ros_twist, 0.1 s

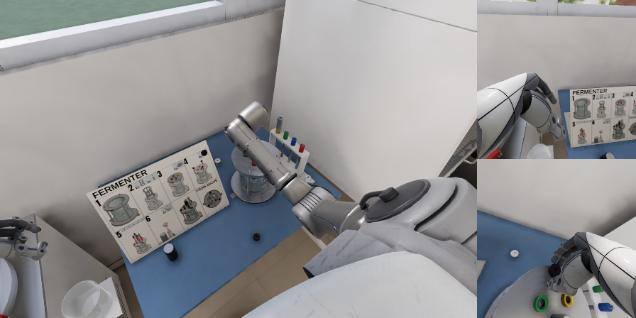R 673 -443 967, -1 -1 -100, 90 -44 0, 34, tips 15 26 134, 26 75 135, 7 76 135, -11 44 71. L 538 203 1123, 12 -56 -82, -98 -21 0, 18, tips 16 -27 122, 18 -75 123, 7 -47 80, -11 -43 71. Base. Head -34 48. Camera 120 -43 1618, 55 -37 -74, -56 -83 0

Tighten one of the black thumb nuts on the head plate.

right_twist: {linear: {x: 0.002, y: -0.002, z: -0.003}, angular: {x: -0.03, y: -0.01, z: 2.06}}
right_gripper: {position: 0.031}
right_thumb: {thumb_x: 0.007, thumb_y: 0.027, thumb_z: -0.002}
right_index: {index_x: 0.000, index_y: -0.027, index_z: 0.000}
right_middle: {middle_x: 0.000, middle_y: -0.025, middle_z: 0.000}
right_ring: {ring_x: 0.000, ring_y: 0.000, ring_z: 0.000}
left_twist: {linear: {x: 0.000, y: 0.000, z: 0.000}, angular: {x: 0.00, y: 0.00, z: 0.00}}
left_gripper: {position: 0.017}
left_thumb: {thumb_x: 0.000, thumb_y: 0.000, thumb_z: 0.000}
left_index: {index_x: 0.000, index_y: 0.000, index_z: 0.000}
left_middle: {middle_x: 0.000, middle_y: 0.000, middle_z: 0.000}
left_ring: {ring_x: 0.000, ring_y: 0.000, ring_z: 0.000}
cmd_vel: {linear: {x: 0.000, y: 0.000}, angular: {z: 0.00}}
head: {pan: 0.00, tilt: 0.00}
